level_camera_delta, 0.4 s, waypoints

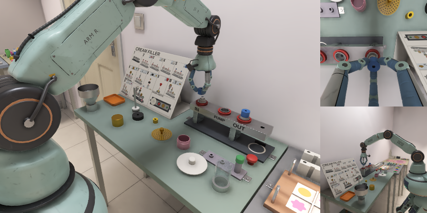R 173 344 790, 1 100 0, -24 0 97, 24, tips 0 -20 146, 17 10 146, -18 10 146. Base. Camera 519, 0 48 88, 100 0 0

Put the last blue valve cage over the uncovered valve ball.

R509501500500500499485t500508497i490494495m510495495 B500500500
